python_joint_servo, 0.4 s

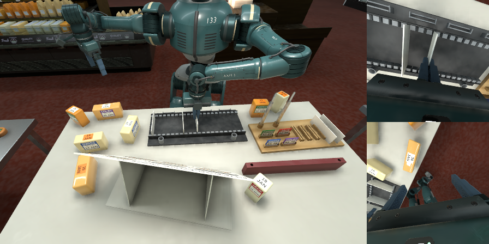R joints 111 96 -90 122 -80 109 -118, 299 -422 233, 0 1 -100, -56 -83 -1, 110. L joints 91 24 -103 113 86 -78 -77, 366 47 73, 0 0 -100, -25 97 0, 2. Torso joints 420. Base. Camera 894 108 595, -67 -15 -73, -20 98 -2
right.servo_j([1.942, 1.668, -1.575, 2.128, -1.391, 1.895, -2.057])
right.gripper.move(0.110)
left.servo_j([1.584, 0.424, -1.794, 1.968, 1.497, -1.370, -1.339])
left.gripper.move(0.002)
torso.move(0.420)
base.move(0.000, 0.000, 0.000)

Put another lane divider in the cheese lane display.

right.servo_j([1.945, 1.665, -1.572, 2.126, -1.388, 1.899, -2.055])
left.servo_j([1.550, 0.417, -1.826, 1.949, 1.457, -1.335, -1.346])
left.gripper.move(0.000)
torso.move(0.418)
